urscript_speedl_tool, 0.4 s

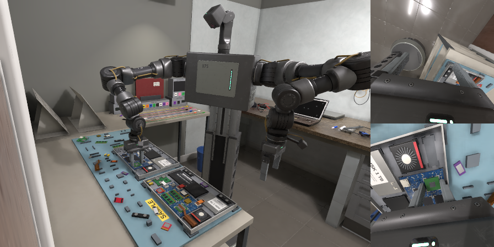R -216 529 942, 0 100 1, -79 0 -61, 38. L 340 410 707, 0 100 0, -68 0 -74, 110. Base. Camera 570, 2 32 95, 100 -5 0

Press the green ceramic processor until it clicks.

speedl(in_tool([0.000, 0.000, -0.009, 0.00, 0.00, 0.00]), a=5) # right
rq_move(168) # right
speedl(in_tool([0.000, 0.000, 0.000, 0.00, 0.00, 0.00]), a=5) # left
rq_move(0) # left
set_base([0.000, 0.000, 0.000])
